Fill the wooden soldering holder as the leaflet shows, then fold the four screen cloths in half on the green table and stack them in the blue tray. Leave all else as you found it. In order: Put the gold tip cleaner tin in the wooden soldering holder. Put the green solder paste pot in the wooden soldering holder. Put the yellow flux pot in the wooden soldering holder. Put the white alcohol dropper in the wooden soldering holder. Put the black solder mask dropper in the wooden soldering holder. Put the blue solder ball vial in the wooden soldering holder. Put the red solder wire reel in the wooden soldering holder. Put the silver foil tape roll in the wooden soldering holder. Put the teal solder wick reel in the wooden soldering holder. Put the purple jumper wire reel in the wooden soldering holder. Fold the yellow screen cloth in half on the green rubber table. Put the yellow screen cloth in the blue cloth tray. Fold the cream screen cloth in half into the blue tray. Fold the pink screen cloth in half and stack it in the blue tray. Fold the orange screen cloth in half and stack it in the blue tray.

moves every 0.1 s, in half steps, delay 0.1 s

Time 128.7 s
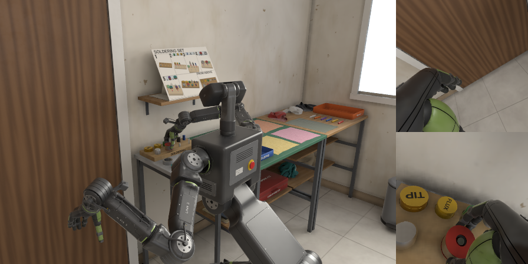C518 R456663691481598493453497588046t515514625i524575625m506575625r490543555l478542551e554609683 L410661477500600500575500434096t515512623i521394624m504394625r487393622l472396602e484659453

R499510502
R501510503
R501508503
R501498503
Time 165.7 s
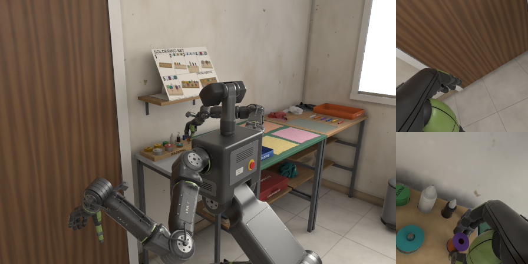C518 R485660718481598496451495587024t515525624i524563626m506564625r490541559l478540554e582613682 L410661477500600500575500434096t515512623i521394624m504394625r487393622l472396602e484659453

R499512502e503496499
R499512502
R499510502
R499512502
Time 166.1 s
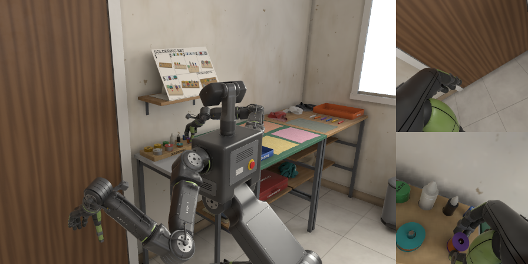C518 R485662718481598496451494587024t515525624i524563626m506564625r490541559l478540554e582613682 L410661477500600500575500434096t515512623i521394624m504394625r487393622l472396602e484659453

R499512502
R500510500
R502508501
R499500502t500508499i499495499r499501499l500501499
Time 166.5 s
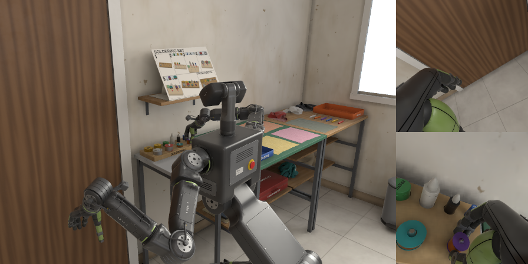C518 R485664718481598496451494587023t515525624i524563626m506564625r490541559l478540554e582613682 L410661477500600500575500434096t515512623i521394624m504394625r487393622l472396602e484659453

hold
Rr500501498l500500499
Rt501508498
hold
hold
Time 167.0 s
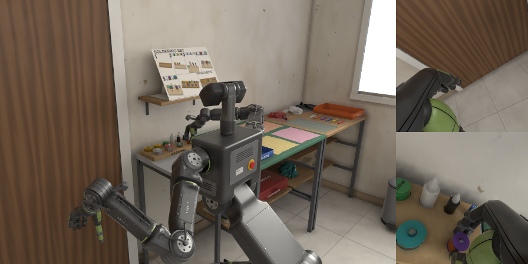C518 R485664718481598496451494587023t515525624i524563626m506564625r490542557l478541553e582613682 L410661477500600500575500434096t515512623i521394624m504394625r487393622l472396602e484659453

hold
Li501500500r500505501
Lm501500500r500528499l501515506
Li502500500m502500500r501559478l505546502
Lr502557452l507562477
Lr503531449l505544453
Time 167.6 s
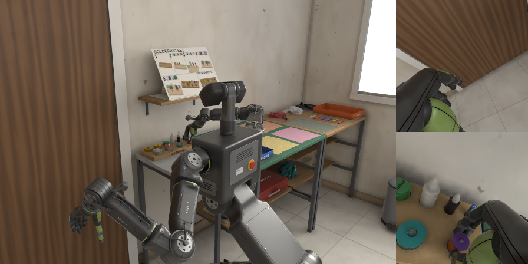C518 R485664718481598496451494587023t515525624i524563626m506564625r490542557l478541553e582613682 L410661477500600500575500434096t515512623i523395624m506394625r489453597l476445602e484659453

Ll502515461
Lr500500490l500500480
hold
Rt500505499i499497499m500499500 L498500508t500491501i500512501m500509500r500500499l501500497
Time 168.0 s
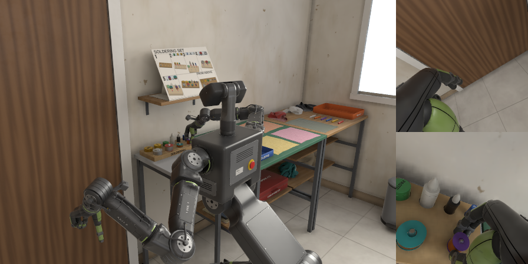C518 R485664718481598496451494587023t515525624i524563626m506564625r490542557l478541553e582613682 L410661477500600500575500434096t515512623i523395625m506394625r490460567l478461561e484659453

Rt500501500i500499500m500499500 L494506522500502500500t500488501i500515501m500512500
Rt500498500i500502500m500502500 L489512537t500486501i501513500m500512500
Rt500496500i500504500m500504500 L484518552500504500500t500488500i501511500m500512500
Rt500492500i500511500m500509500r500499501l500500501 L482522562500506500500t500488500i500512500m500512500
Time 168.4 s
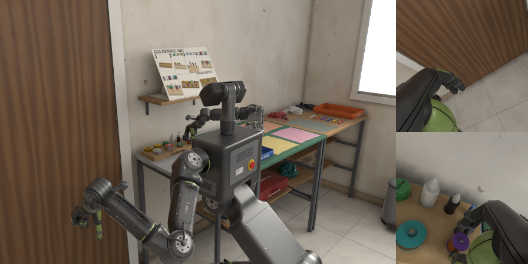C518 R485664718481598496451494587028t515523624i524565626m506566625r490542557l478541553e582613682 L408664484501600500573500432071t515496625i524412625m506409625r490460566l479461560e482659454

Rt500494500m500508500r500500503l501498503 L481522564500506500500t500488500i500512500m500512500
R500498500t500498500i500506499r500500504l501498503 L481522564499504502500t500489500i500505500m500512500
R502494501t500501500r500499503l501499503 L481524564499504502500t500497500i500505500m500505500
R501488503r500500502 L483524565502506501500t500498500m500505500
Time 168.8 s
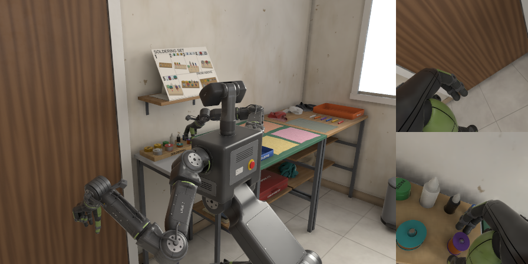C518 R485663718481598496451494587041t515518624i524574625m506574625r490542561l479539556e582613682 L404669498500600499571499429046t515484624i524423625m506423625r490460566l479461560e477660455

R499484502r500500502l500500502 L483522565502506501500t500497500
R497480501r500500502l500500502 L481522564500504500500t500495499i500503499m500503499r500500499
R500480500r500500502 L482522562500504500500t500498500i500501500m501500500
R500480500r500500502l500500502 L484524563499506502500i500499500
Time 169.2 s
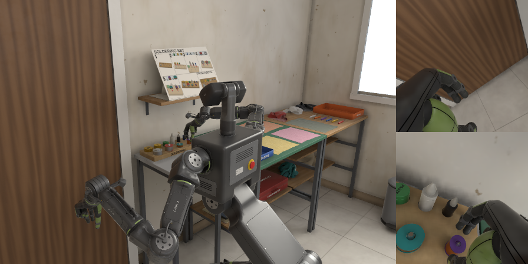C518 R485660718481598496451494587041t515519624i524574625m506574625r490541564l479539558e582612681 L400675512501600500568499427039t515480624i524427625m506426625r490460566l479461560e470658456

R501482498 L483524565501506503500e465484504
R502482492r500499501 L485522566502506501500
R505484480501498498500 L487520565
R506486468502496496500r500499501 L491518566500504500500
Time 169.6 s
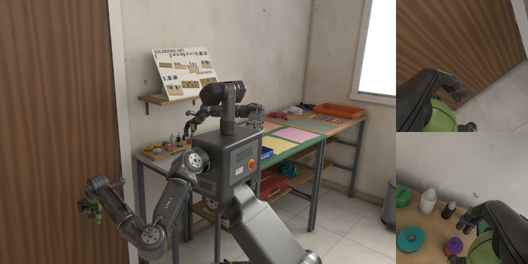C518 R486656715482598496450494586041t515519624i524574625m506574625r490541565l478539560e583611681 L397680528501600500565499424041t515481624i524425625m507425625r490460566l479461560e462654457

R508490460502496496500 L495514568502506501500
R508496455502496496500 L499512568501506503500
R509498453503496495500 L503510568499504502500
R509496453503496495500 L508506568500504500500
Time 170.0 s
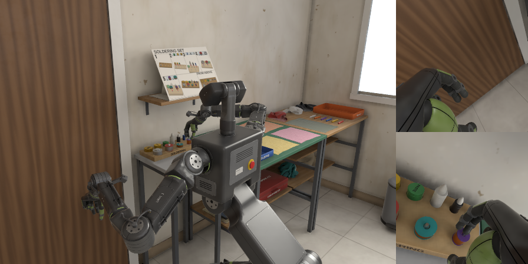C518 R487655706485599497447494585041t515519624i524574625m506574625r490540566l478539560e585611680 L396683541500600499562499422041t515481624i524425625m507425625r490460566l479461560e451648460

R508496455502496496500 L512502568502504501500e445444518
R508498455502496496500 L516500569502504501500
R504500453500496496500 L521498569502504501500
R495502454500494496500 L522494566
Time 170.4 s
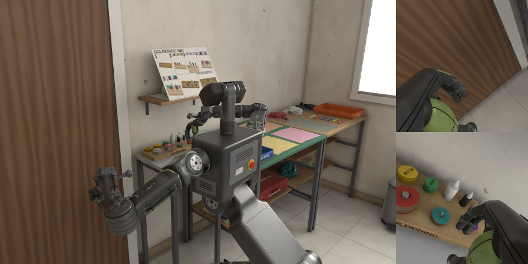C518 R489655695488599498444495583041t515519624i524574625m506574625r490540566l478539560e586610680 L400684558500600500559500419041t515481624i524425625m507425625r490460566l479461560e438632464

R487504452500494496500e480488504 L526494563502502501500
R482506454500494496500e478484505 L527492561500502500500
R481506456502494496500 L529494565501504498500
R479506455502494496500 L530490567503504499500
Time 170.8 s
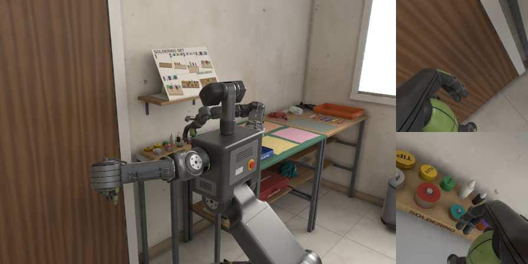C518 R485656685491600499441496580041t515519624i524574625m506574625r490540566l478539560e581608681 L406683572500600499557499418041t515481624i524425625m507425625r490460566l479461560e426604480

R480504453499494497500 L529486565502504501500
R482504454499494497500 L533484562
R481504456501494498500 L534482560500502500500
R482504454502494496500 L533478557500502500500
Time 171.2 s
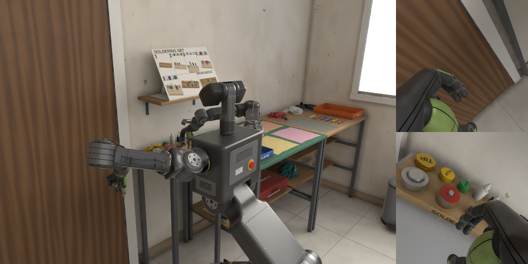C518 R481658677493600499437497578041t515519624i524574625m506574625r490540566l478539560e574606682 L412680584500600499556500417041t515481624i524425625m507425625r490460566l479461560e420596496

R482506454500494496500 L534474556
R480506453500494496500 L535470552
R480506453502494496500 L537466548
R482504454501494498500e459488498 L538462546
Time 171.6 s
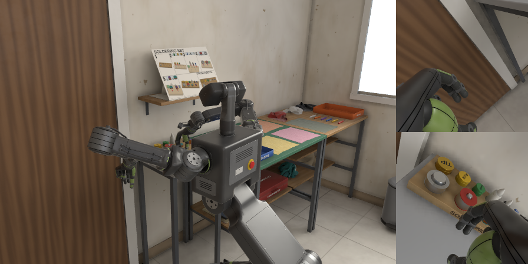C518 R476660665497600499434498575041t515519624i524574625m506574625r490540566l478539560e564605682 L421673597500600499555499417041t515481624i524425625m507425625r490460566l479461560e419589509

R482504454499494497500e458486496 L540460546
R482504454499494497500 L540460543
R482506454502494496500 L539460540
R482504458502494496500 L537460539e510478536
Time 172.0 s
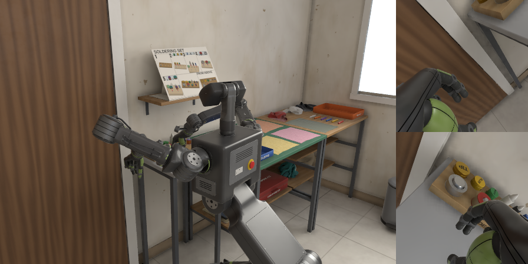C518 R472661657499600499431500572041t515519624i524574625m506574625r490540566l478539560e554602681 L428666605500600499555499417041t515481624i524425625m507425625r490460566l479461560e422581520

R487502467501494498500 L528470529e500498524
R492500479 L518482517e494508513
R496498489 L509490509
hold
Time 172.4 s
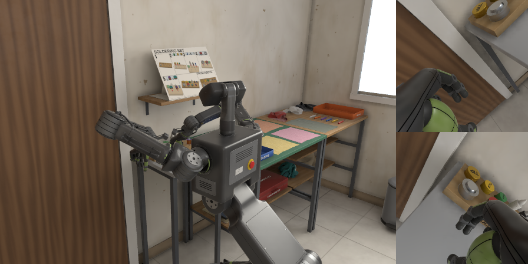C518 R470662652500600500429500570041t515519624i524574625m506574625r490540566l478539560e549602680 L432662610500600499555499417041t515481624i524425625m507425625r490460566l479461560e422581524

hold
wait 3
R502496496 L502496496
hold
hold
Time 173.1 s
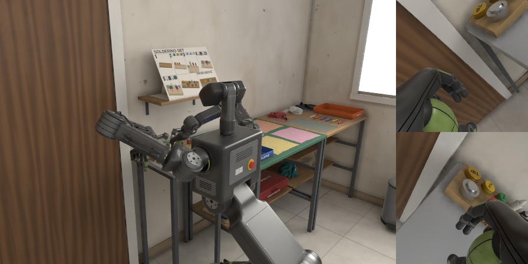C518 R470661652500600500429500570041t515519624i524574625m506574625r490540566l478539560e549601680 L432661610500600499555499417041t515481624i524425625m507425625r490460566l479461560e422581523

R503498499
hold
R503496499 L500496500
R501486498e498486499 L501486498e498490499
R501470498e498470499 L501470498e498474499
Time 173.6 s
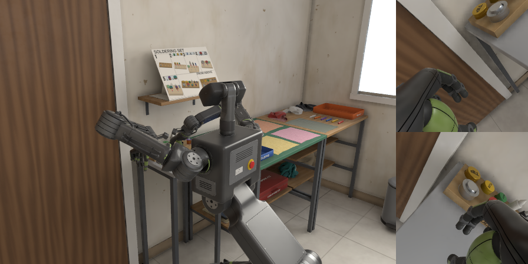C518 R470660652500600500429500570041t515519624i524574625m506574625r490540566l478539560e550600680 L432660610500600499555499417041t515481624i524425625m507425625r490460566l479461560e422580523

R501456498e498458499 L501456498e501460498
R501446498e501454498 L502446501e504454497
R503450499e500458500 L503450499e504456497
R503460499e500462500 L503460499e500460500
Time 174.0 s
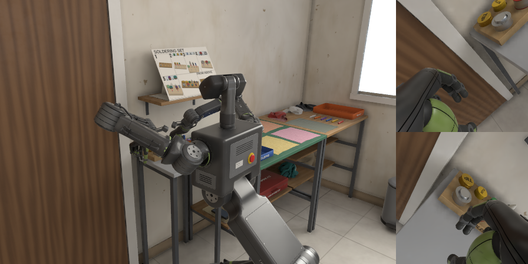C518 R470650651500600500429500570041t515519624i524574625m506574625r490540566l478539560e550591680 L432650610500600499555500417041t515481624i524425625m507425625r490460566l479461560e422571522

R501462498e497462501 L501462498e498462499
R501458498e498460499 L501458498e498460499
R501456498e500458500 L501456498e500458500
R503456499e500458500 L503456499e500458500
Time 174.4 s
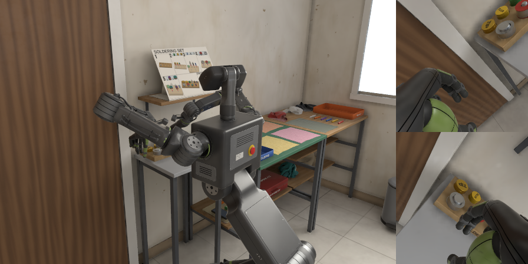C518 R470640651500600500429500570041t515519624i524574625m506574625r490540566l478539560e550582680 L432640610500600499555499417041t515481624i524425625m507425625r490460566l479461560e422562522

R503464499e497462501 L503464499e498462504
R503476499e497472501 L503476499e496472505
Le496488503
L501498498
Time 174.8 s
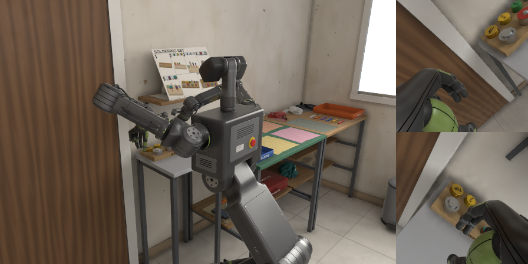C518 R470636652500600500429500570041t515519624i524574625m506574625r490540566l478539560e550576680 L432636610500600499555499417041t515481624i524425625m507425625r490460566l479461560e422556523

hold
R501496498 L501496498502500501500
hold
B499499500
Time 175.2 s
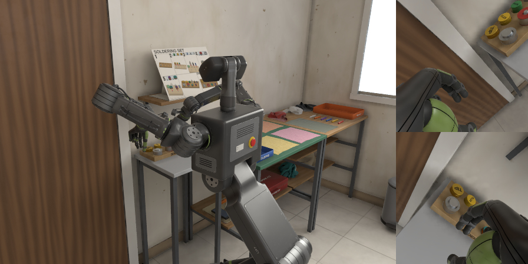C518 R470636651500600500429500570041t515519624i524574625m506574625r490540566l478539560e549576680 L432637610500600500555500417041t515481624i524425625m507425625r490460566l479461560e421557523

B493494499
B485486497
B476478495
B468471493
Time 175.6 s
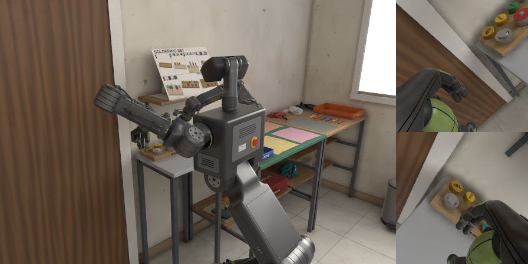C518 R478637652500600500429501571041t515519624i524575625m506574625r490540566l478539560e558576680 L439637610500600500555500416041t515481624i524425625m507425625r490460566l479461560e429557523

B460465492
B456461491
B453458491
B452457490
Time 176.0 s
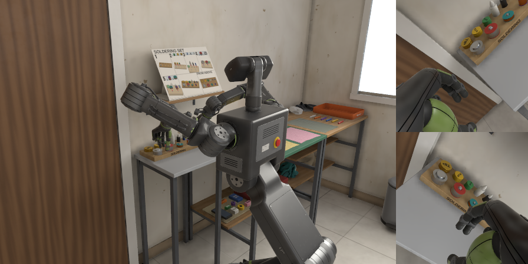C518 R506636653500600500431500573041t515519624i524574625m506574625r490540566l478539560e586576679 L467636613500600500552500415041t515481624i524425625m507425625r490460566l479461560e453557526

B452457490
B454459491
B458462492
B464468493
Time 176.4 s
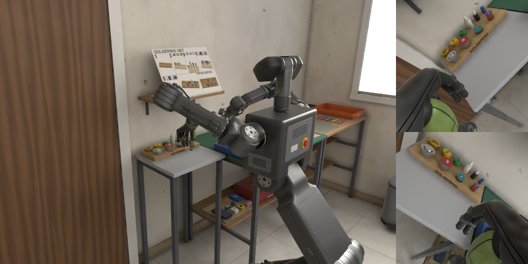C518 R539636654499600500433500575041t515519624i524574625m506574625r490540566l478539560e616576678 L499636615499600500550500413041t515481624i524425625m507425625r490460566l479461560e479557528

B470474494
B478481495
B487488497
hold
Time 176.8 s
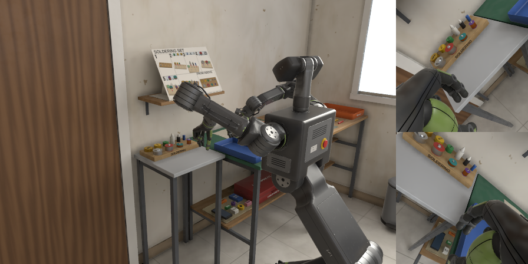C518 R551636653499600500434500575041t515519624i524574625m506574625r490540566l478539560e631576676 L510636615499600500549500413041t515481624i524425625m507425625r490460566l479461560e492557529

B500495500
B500489500
B499481500
B498473500
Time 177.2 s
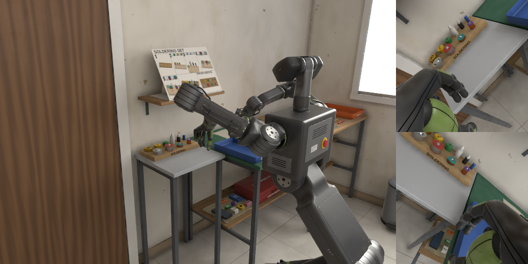C518 R552636656500600500434500575041t515519624i524575625m506574625r490540566l478539560e635576679 L511637618501600500549500413041t515481624i524425625m507425625r490460566l479461560e495557532

B497466500
B496460500
B496455500
B496450501
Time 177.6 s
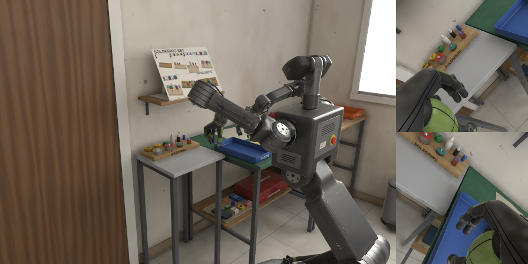C518 R567636667500600500434500575041t515519624i524574625m506574625r490540566l478539560e648576690 L526637628500600500549500413041t515481624i524425625m507425625r490460566l479461560e508557543

B496445501
R504498501 B496441500
B495439500
B495436500
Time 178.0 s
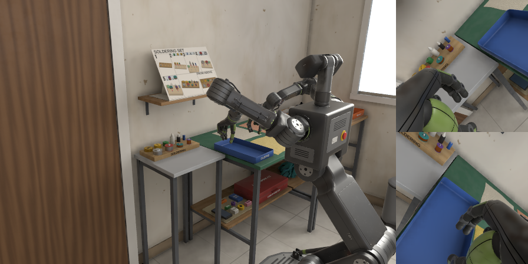C518 R586636683500600500434500575041t515519624i524575625m506574625r490540566l478539560e667576706 L545637644500600500549500413041t515481624i524425625m507425625r490460566l479461560e528557558

B495434500
B495433500
B495433500
B495434500
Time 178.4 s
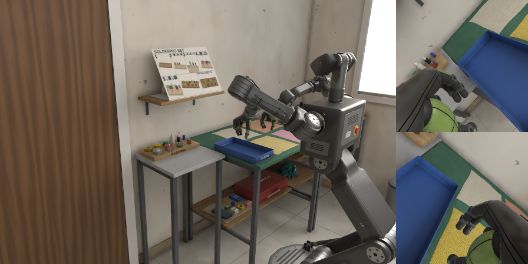C518 R608636701500600500434500575041t515519624i524574625m506574625r490540566l478539560e690576724 L568637663500600500549500413041t515481624i524425625m507425625r490460566l479461560e550557577

B495435500
B495438500
B495441501
B496445501
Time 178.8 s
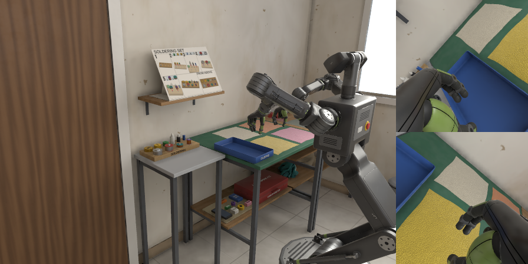C518 R630636719500600499434500575041t515519624i524574625m506574625r490540566l478539560e711576741 L589637680500600500549500413041t515481624i524425625m507425625r490460566l479461560e571557594

B496450500
B497456499
B497460500
B498468501
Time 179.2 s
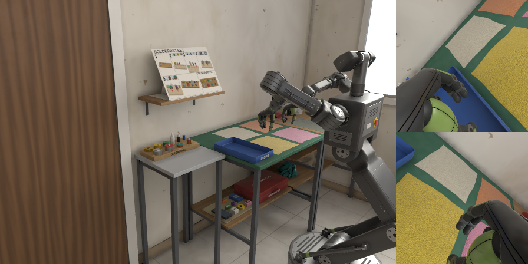C518 R645636732500600499434500575041t515519624i524574625m506574625r490540566l478539560e726576754 L604637693500600500549500413041t515481624i524425625m507425625r490460566l479461560e587557606

B498474500
B498481500
B499488500
hold
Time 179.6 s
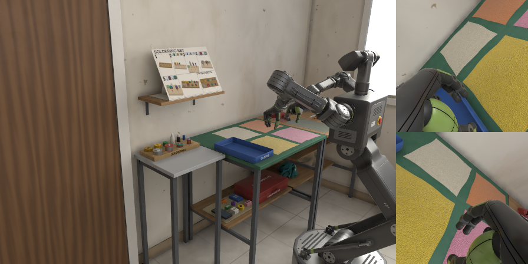C518 R652636737500600499434500575041t515519624i524574625m506574625r490540566l478539560e733576760 L611637698500600500549500413041t515481624i524425625m507425625r490460566l479461560e594557612

hold
hold
B500500500 E509502
E532505
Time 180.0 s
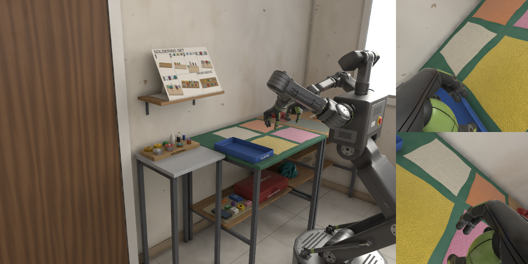C518 R651636737500600500434500575041t515519624i524574625m506574625r490540566l478539560e733576760 L610637698500600500549500413041t515481624i524425625m507425625r490460566l479461560e594557612

E560508
E580510
E579510
E557507
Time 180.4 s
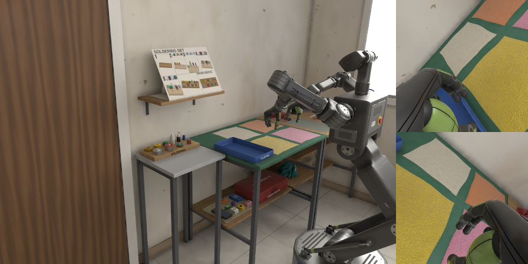C518 R652636737500600500434500575041t515519624i524574625m506574625r490540566l478539560e733576760 L611637698500600500549500413041t515481624i524425625m507425625r490460566l479461560e594557612

hold
hold
hold
hold
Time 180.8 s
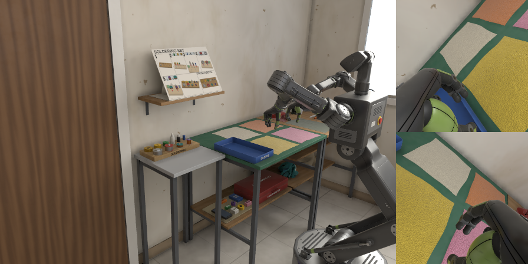C518 R652636737500600500434500575041t515519624i524575625m506574625r490540566l478539560e733576760 L611637698500600500549500413041t515481624i524425625m507425625r490460566l479461560e594557612

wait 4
L496494496500498500500
L491490492501494499500
L484488488504492498500e504492482
L478484485506490497500e505490474
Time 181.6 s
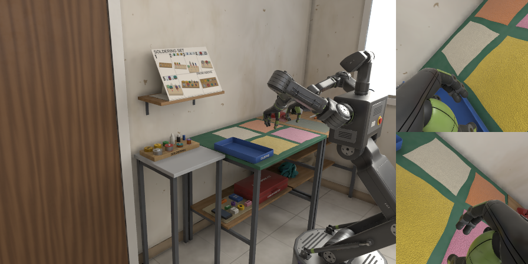C518 R652636737500600500434500575041t515519624i524574625m506574625r490540566l478539560e733576760 L609635697501600501552501415041t515481624i524425625m507425625r490460566l479461560e594556610

L473480482504486496500e506488467
L468476478506484494500e509490462
L465472472510482493500e510490452
L463468470511480491500e510492446
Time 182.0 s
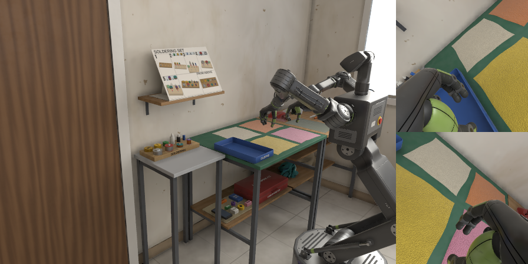C518 R652636737500600500434500575041t515519624i524575625m506574625r490540566l478539560e733576760 L602630693505600507562503421041t515481624i524425625m507425625r490460566l479461560e596554601

L463466467513476490500e512494445
L461464465515476487500e514498439
L464464463518476484500e517502433
L467462463519474483500e518508432
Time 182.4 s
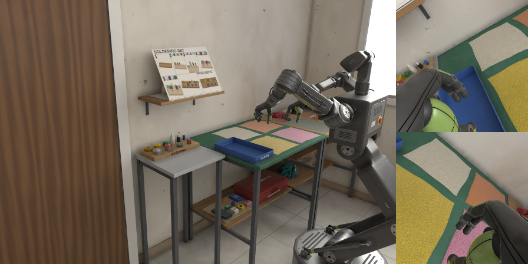C518 R652636737500600500434500575041t515519624i524574625m506574625r490540566l478539560e733576760 L593622685513597522577504436041t515481624i524425625m507425625r490460566l479461560e599553587

L470460462524474481500e518516432
L474460464528474477500e520522430
L475462465529474475500e518530429
L477466467529476475500e516540435
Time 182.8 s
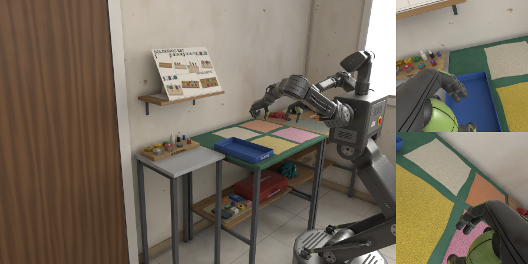C518 R652636737500600500434500575041t515519624i524575625m506574625r490540566l478539560e733576760 L586614678523587545588501453041t515481624i524425625m507425625r490460566l479461560e603559571

L477470467529480475500e514550436
L475478468528482477500e512560442
L474490469525484480500e507568449
L471504472519486483500
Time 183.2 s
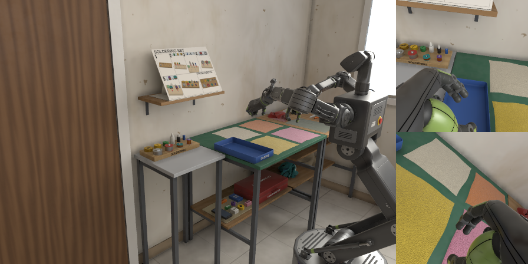C518 R652636737500600500434500575041t515519624i524574625m506574625r490540566l478539560e733576760 L581610673529573563593494464041t515481624i524425625m507425625r490460566l479461560e605572558

L471520478512490487500e495582473
L473538485507496493500e491588483
L479550496501500496500e484586499
L490556510497504497500e478586515
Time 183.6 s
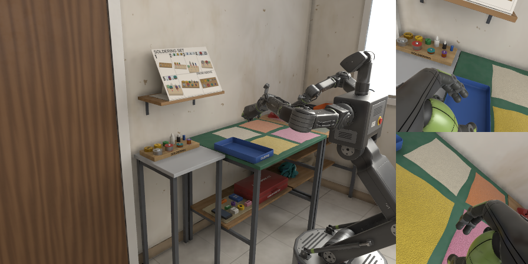C518 R652636737500600500434500575041t515519624i524574625m506574625r490540566l478539560e733576760 L575619670532566568594489467041t515481624i524425625m507425625r490460566l479461560e603590555

L502560524494510497500e472586529
L512560539492514500500e470578543
L524552553489518503500e466562556
L534550560487522505500e465550566
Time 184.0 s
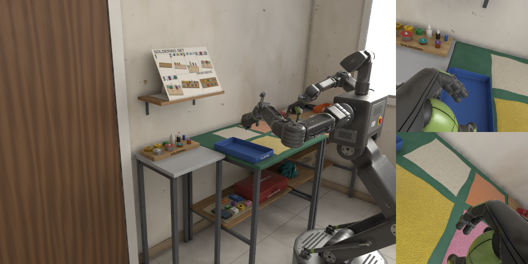C518 R651636737500600500434500575041t515519624i524574625m506574625r490540566l478539560e733576760 L577630677538570561590487458041t515481624i524425625m507425625r490460566l479461560e597607564

L540542566487526510500e466540570
L545536568486528514500e466528576
L550530567485528516500e468514580
L549524564483528517500e471506583
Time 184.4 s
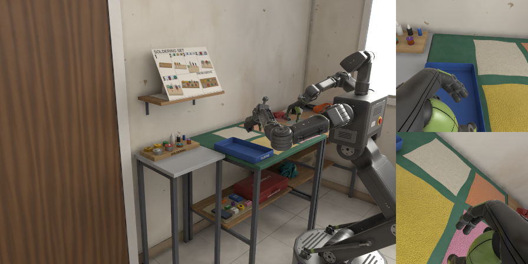C518 R652636737500600500434500575041t515519624i524574625m506574625r490540566l478539560e733576760 L586640691543579545581489442041t515481624i524425625m507425625r490460566l479461560e590613580

L548518560484528523500e475498581
L545514554484528526500e478484581
L541510547484526526500e482476577
L535508542484524526500e487478574
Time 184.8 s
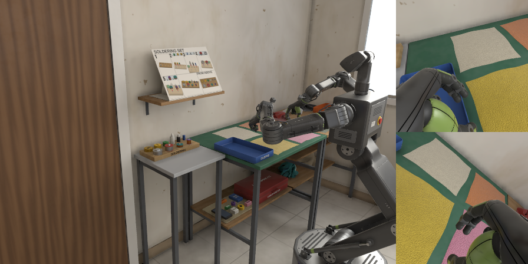C518 R652636737500600500434500575041t515519624i524574625m506574625r490540566l478539560e733576760 L596644704534591523567494426041t515481624i524425625m507425625r490460566l479461560e585610597

L529506536484522529500e490472568
L523502531485520527500e493468560
L519500524486518526500e497468555
L515498519488516524500e498468542
